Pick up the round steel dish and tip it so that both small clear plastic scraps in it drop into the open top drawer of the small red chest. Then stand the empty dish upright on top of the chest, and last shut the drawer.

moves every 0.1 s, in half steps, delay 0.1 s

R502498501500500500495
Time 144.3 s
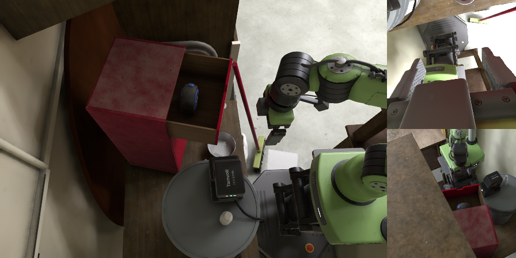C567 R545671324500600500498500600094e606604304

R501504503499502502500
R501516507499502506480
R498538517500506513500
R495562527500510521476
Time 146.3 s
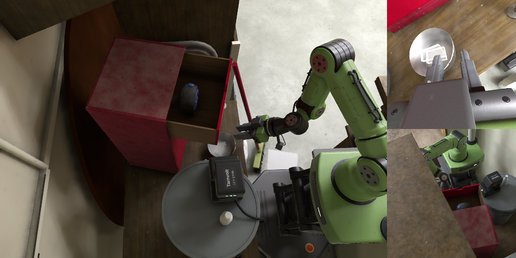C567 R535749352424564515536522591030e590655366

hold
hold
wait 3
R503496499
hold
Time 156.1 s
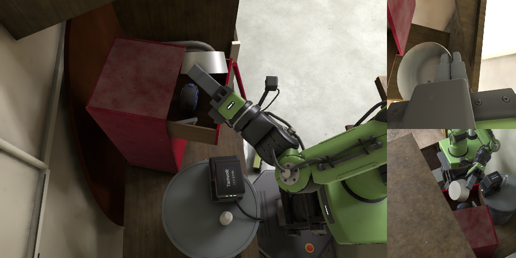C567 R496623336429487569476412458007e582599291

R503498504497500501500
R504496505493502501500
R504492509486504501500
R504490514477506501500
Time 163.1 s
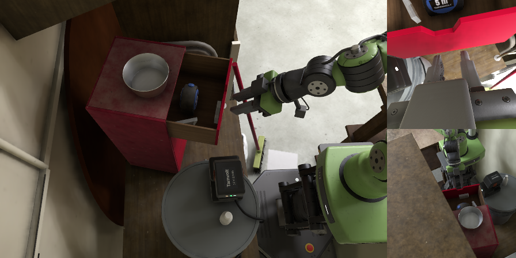C567 R523665337434574514521500598030e617605348

hold
R496498503
R489498503
R474498506
R459496508e460508503
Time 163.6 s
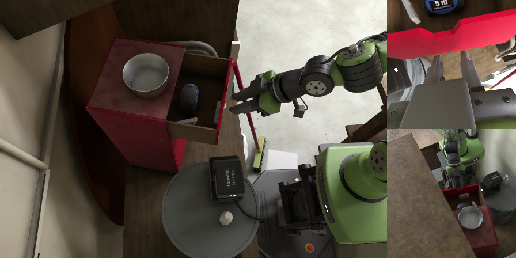C567 R522665337434574514521500598030e615606348

R441496512e444514502
R428496516e433516498
R417500519e426520494
R413498519e425522491
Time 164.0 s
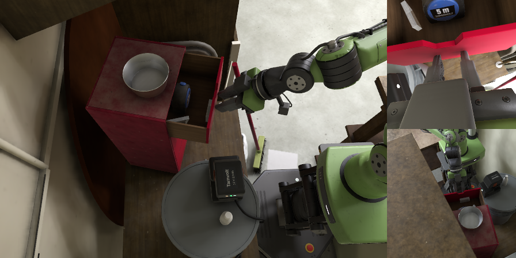C567 R511665339435574514521500598030e605608348

R418498517e429522489
R429498514e437520486
R448498513e452516488
R463498510e466514491
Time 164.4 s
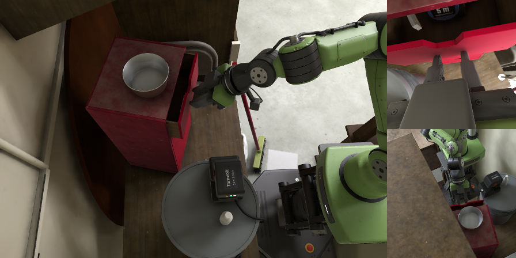C567 R495665343435575513521500598030e591612346

R478498506e478510495
R487496502
R492496502
R495498502
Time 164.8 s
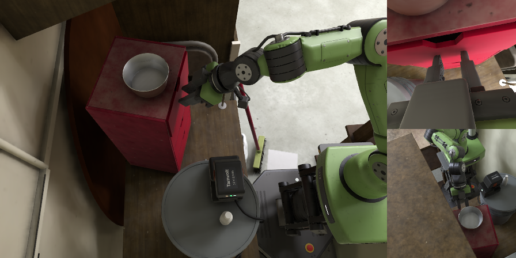C567 R489665344435574514521500598030e586614344

R495498502
R496498500
R496498500
R496498500
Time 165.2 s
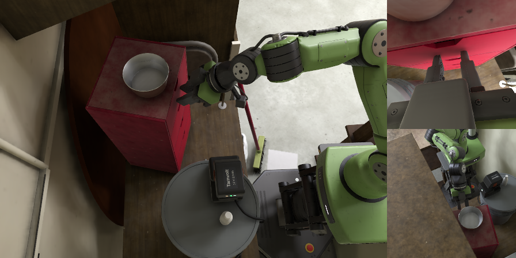C567 R488665344435574514521500598030e585615344

hold
hold
R495498502
hold
hold
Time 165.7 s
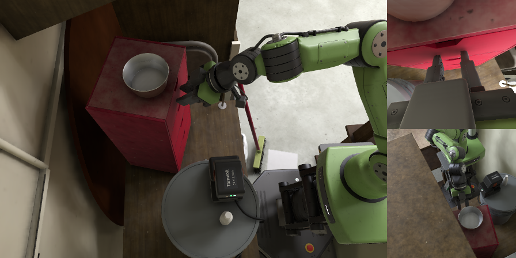C567 R488665344435575514521500598030e584615344

hold
R509500496
R529500493
R559500488
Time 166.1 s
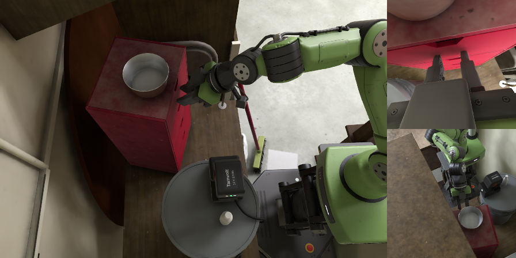C567 R488665344435574514521500598030e585614344

R581496485
R577496485e558482515
R554496488e538490509
R526500494
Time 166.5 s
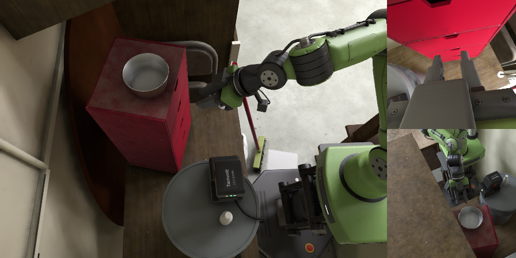C567 R502665341434574514521500598030e597610347

R508500498
hold
hold
hold
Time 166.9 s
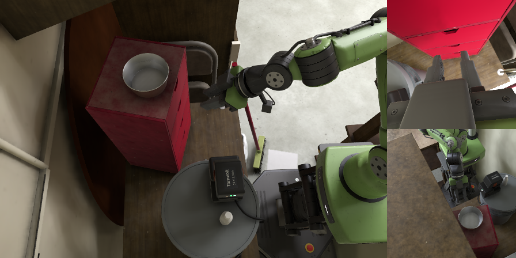C567 R503665341434574514521500598030e599610347

hold
hold
R504496500
hold
hold
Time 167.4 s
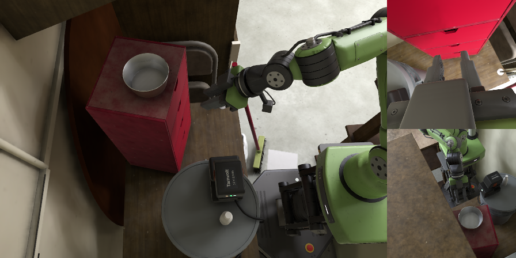C567 R504665341434574514521500598030e599609347

hold
hold
hold
hold
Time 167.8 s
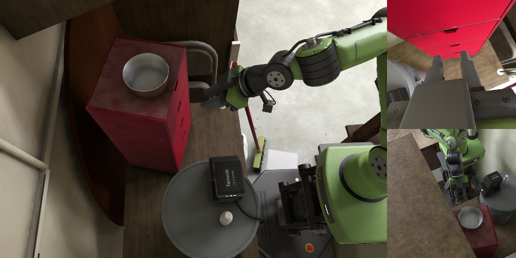C567 R504665341434574514521500598030e599609347

hold
hold
hold
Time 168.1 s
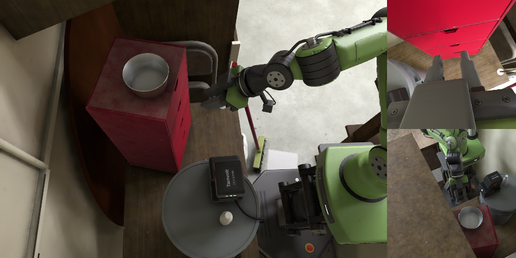C567 R504665341434574514521500598030e599609347

hold
hold
hold
hold
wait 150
done
